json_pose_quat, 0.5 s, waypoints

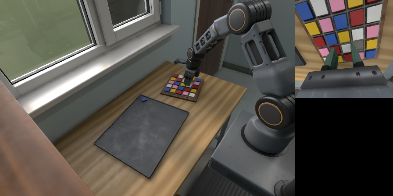R 506 -192 63, 15 4 -99, 25 -97 0, 37. Base. Camera 106 545 689, 54 -51 -67, -75 -66 -9
{"arm": {"position": [0.506, -0.192, 0.063], "rotation": [0.010, -0.989, -0.125, -0.075], "gripper": 0.037}, "base": [0.000, 0.000, 0.000]}

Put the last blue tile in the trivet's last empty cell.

{"arm": {"position": [0.609, -0.023, 0.078], "rotation": [0.010, -0.994, 0.111, -0.021]}}
